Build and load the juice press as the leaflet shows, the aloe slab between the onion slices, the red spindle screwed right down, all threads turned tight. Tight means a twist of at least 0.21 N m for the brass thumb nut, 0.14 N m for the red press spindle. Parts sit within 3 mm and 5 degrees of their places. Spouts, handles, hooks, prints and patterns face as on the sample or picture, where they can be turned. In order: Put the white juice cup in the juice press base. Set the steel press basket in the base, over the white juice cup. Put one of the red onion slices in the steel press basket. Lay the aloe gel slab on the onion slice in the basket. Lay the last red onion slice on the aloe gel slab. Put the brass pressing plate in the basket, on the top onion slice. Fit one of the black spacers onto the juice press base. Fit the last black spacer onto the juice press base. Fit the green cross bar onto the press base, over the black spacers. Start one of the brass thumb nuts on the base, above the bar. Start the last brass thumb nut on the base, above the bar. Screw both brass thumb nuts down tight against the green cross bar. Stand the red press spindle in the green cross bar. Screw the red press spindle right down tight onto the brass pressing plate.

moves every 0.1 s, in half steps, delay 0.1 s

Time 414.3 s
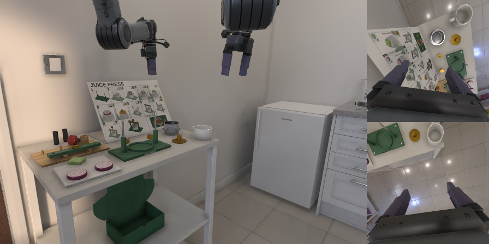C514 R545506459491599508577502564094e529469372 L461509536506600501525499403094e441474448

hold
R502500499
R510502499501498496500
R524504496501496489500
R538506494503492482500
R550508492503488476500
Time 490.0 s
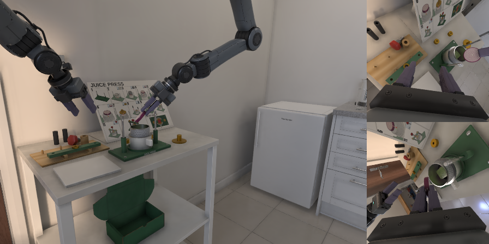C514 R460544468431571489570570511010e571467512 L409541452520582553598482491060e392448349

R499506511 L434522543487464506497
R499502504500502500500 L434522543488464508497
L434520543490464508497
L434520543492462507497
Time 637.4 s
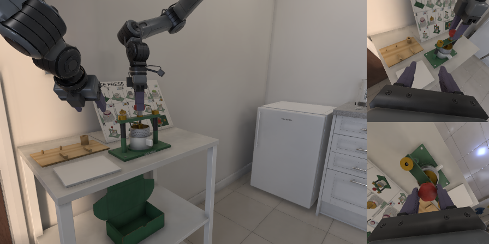C514 R456541470500600500521500402045e487446532 L431530415497561579600500504058e388433337

R500500500500564500500
R500500500500548500500
R500500500500540500500
R500500500500538500500
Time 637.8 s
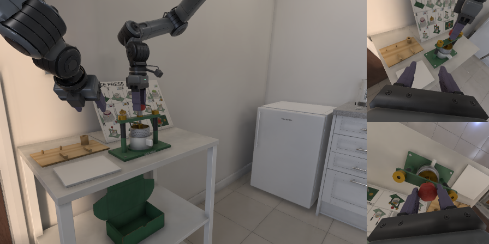C514 R456541470500600500477500403045e489449531 L431530415497561579600500504058e388433337

R500500500500538500500
R500500500500538500500e504506499
R500500500500528500500
R500500500500516500500
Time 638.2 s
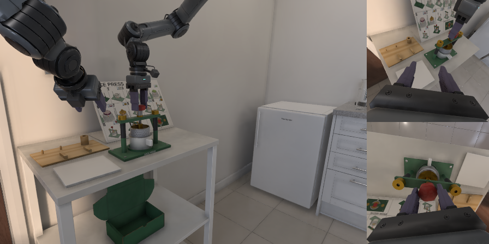C514 R456541470500600500452500412046e491451531 L431530415497561579600500504058e388433337

hold
hold
R498500501500504500517
hold
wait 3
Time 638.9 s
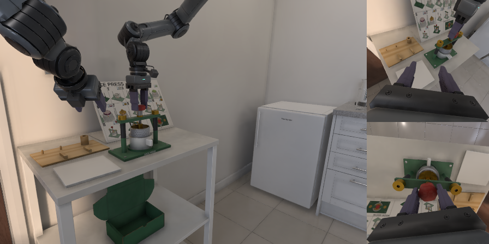C514 R456541470500600500450500413045e491451531 L431530415497561579600500504058e388433337

hold
hold
hold
R502488499
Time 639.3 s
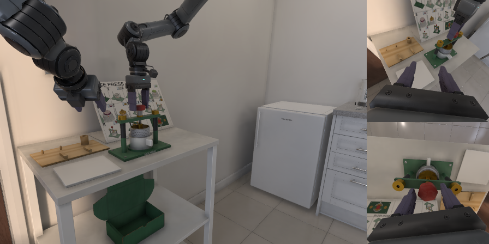C514 R456541470500600500448500414062e491451531 L431530415497561579600500504058e388433337

R503474501e486474509
R506460506500490500500e475448519
R514454510500480500500e472432524
R524464515500472500500e487446525
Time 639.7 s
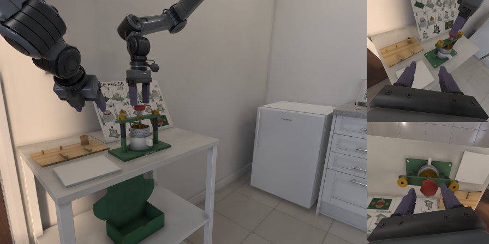C514 R457535471499600500453500412062e488446533 L431530415496561579600500504058e388433337

R527476518500468500500
R528482520500466500500
R527484518500464500500e507466521
R527486518499464498500e498454520
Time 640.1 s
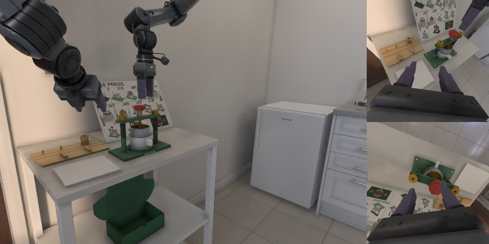C514 R463529475499600500476500403062e488437539 L431530415497561579600500504058e388433336

R528484520499464498500e504460518
R530484520500464500500
R529484518500464500500
R525486517500468500500
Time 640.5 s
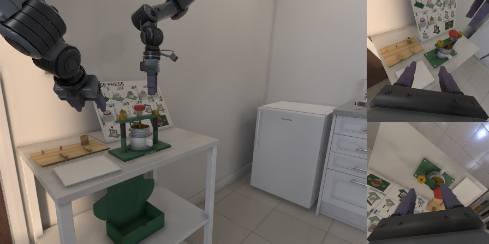C514 R469526479499600499503500400062e490429543 L431530415497561579600500504058e388433337

R523488518500472500500
R517490513502478499500
R511494507502486499500
R504498501500494500500
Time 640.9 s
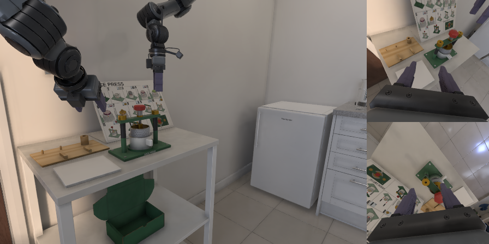C514 R473523482500600500523500403062e494426547 L431530415497561579600500504058e388433337

hold
hold
hold
hold
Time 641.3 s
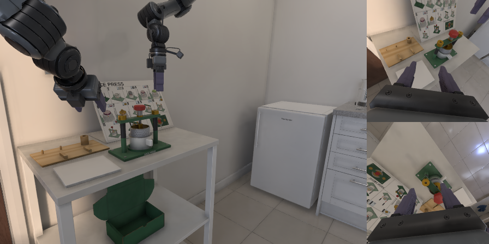C514 R474523482500600500524500403062e494425547 L431530415497561579600500504058e388433337

hold
hold
hold
hold
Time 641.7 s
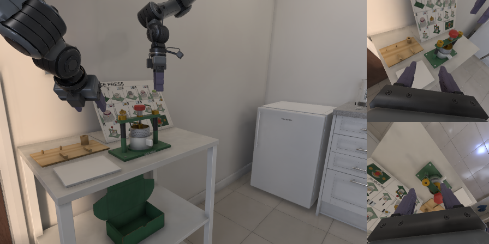C514 R474523482500600500524500403062e494425547 L431530415497561579600500504058e388433337

hold
hold
hold
hold
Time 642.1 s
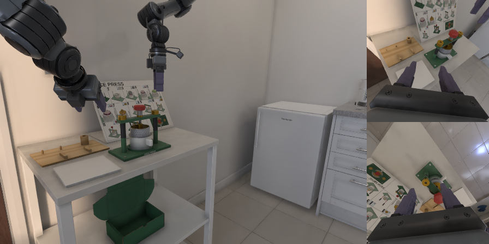C514 R474523482500600500524500403062e494425547 L431530415497561579600500504058e388433337

done
